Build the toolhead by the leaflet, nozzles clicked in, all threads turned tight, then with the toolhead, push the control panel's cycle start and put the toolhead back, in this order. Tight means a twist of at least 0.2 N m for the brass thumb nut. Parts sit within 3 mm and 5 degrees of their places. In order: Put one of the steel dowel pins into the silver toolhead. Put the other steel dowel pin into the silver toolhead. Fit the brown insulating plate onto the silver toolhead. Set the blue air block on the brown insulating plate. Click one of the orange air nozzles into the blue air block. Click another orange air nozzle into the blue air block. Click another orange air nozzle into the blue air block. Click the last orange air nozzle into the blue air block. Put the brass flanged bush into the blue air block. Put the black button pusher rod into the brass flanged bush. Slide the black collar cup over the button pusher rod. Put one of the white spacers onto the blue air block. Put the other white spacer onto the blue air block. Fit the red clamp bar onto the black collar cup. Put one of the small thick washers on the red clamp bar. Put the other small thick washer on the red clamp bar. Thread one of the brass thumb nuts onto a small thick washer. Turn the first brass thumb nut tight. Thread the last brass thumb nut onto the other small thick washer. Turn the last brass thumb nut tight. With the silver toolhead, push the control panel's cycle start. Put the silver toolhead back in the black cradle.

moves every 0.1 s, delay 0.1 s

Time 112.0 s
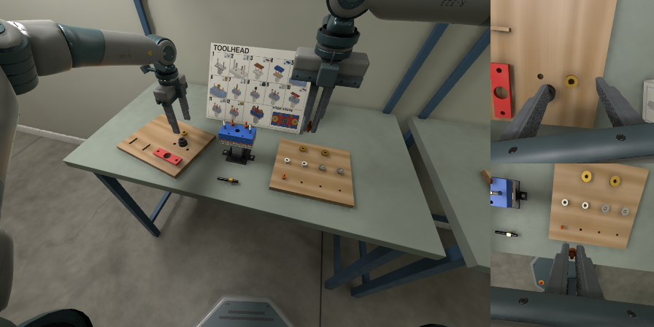C549 R539578349500600500596500474011e617513316 L439622403500600500526500597076e399531331 E502549

R442476528e439487525
R440485530e436493526
R438493530e434498525
R438500530e434504523
R439507530e433509521
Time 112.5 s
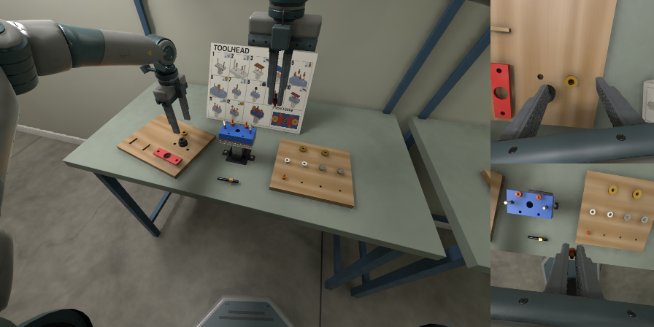C549 R517569360500600499596499474011e594507325 L439622403500600500526500597076e399531331 E502549

R443515528e437513518
R449523526
R459530521
R469535516
R479538511
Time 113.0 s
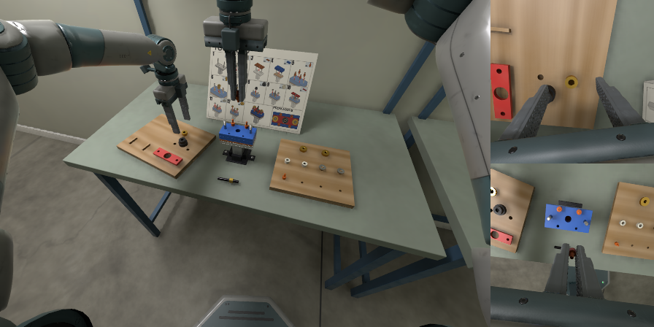C549 R494574371501600499596499474011e569511332 L440622403500600500526500597076e399531331 E502549

R486540507
R491541505
R494542502
R497541501
R499539499
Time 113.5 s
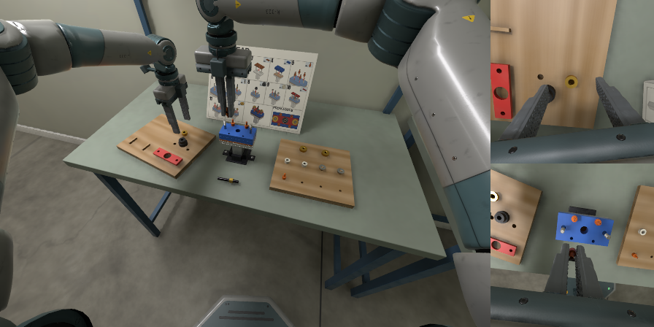C549 R487591375500600500596500474011e563521335 L440622403500600500526500597076e399531331 E502549

R501531499
R501519498
hold
R501501498500499500500
hold
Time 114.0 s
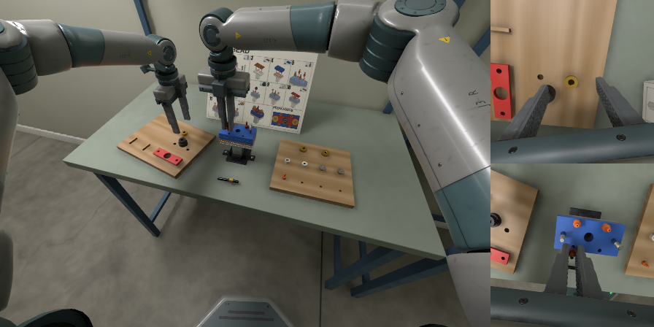C549 R487602375500600500596500474011e563527337 L439622403500600500526500597076e399531331 E502549

R501499499
hold
hold
R502502499
R503505498
R503507498
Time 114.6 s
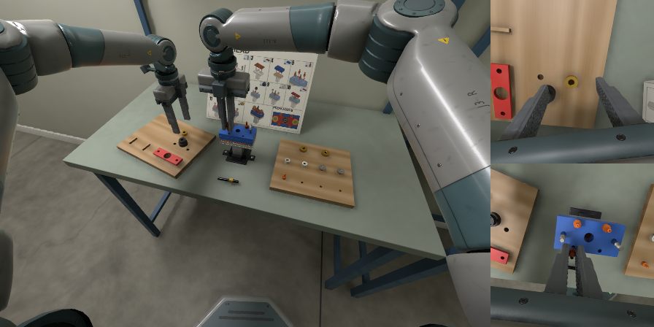C549 R487603375500600500597500475011e563528337 L439622403500600500526500597076e399531331 E502549

R502507498
R501507499
R501506499
R501504499
R501503499
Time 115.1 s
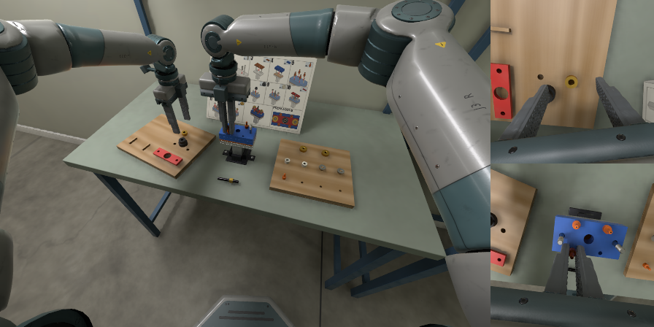C549 R487605375500600500597500474011e564529337 L439622403500600500526500597076e399531331 E502549

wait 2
R501504499
R501507499
R501509499
R501511499
hold
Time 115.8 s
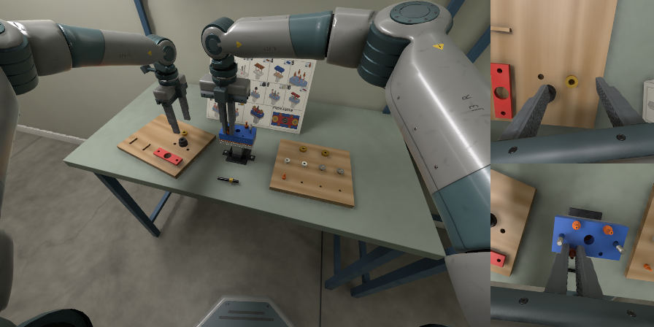C549 R487606375500600500597500474011e564530338 L439622403500600500526500597076e399531331 E502549

hold
R501502499
R501498499
R501497499
hold
hold
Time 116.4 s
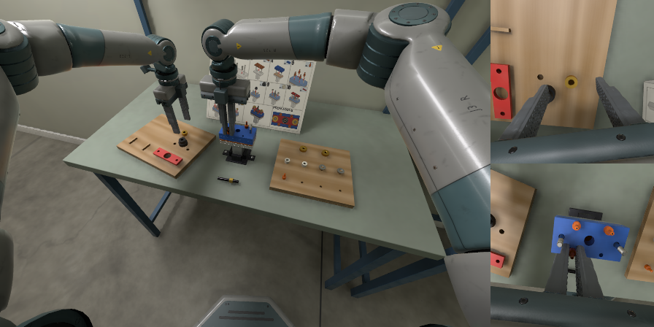C549 R487607375500600499597500474011e564530338 L440623403500600500526500597076e399531331 E502549

hold
hold
R501498498501500500519
hold
hold
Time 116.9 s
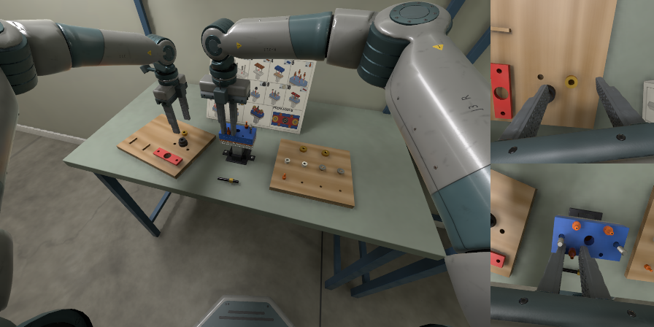C549 R487607375500600500597500475030e564530338 L439622403500600500526500597076e399531331 E502549

hold
R502492499e499496499
R503479498e500488497
R512472493
R527474484
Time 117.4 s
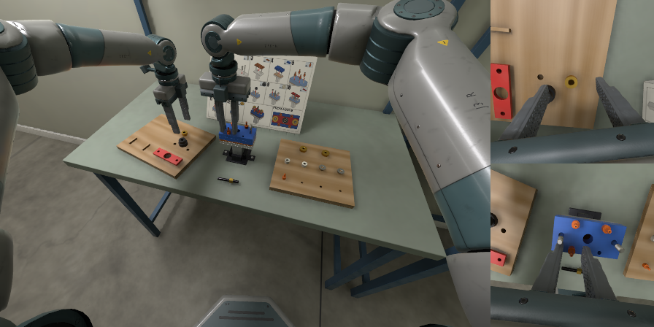C549 R488604375500600500597500474030e564528337 L439623403500600500526500597076e399531331 E502549

R542484474
R553492469
R557497466
R558498466e561495485
R558501465e560496482
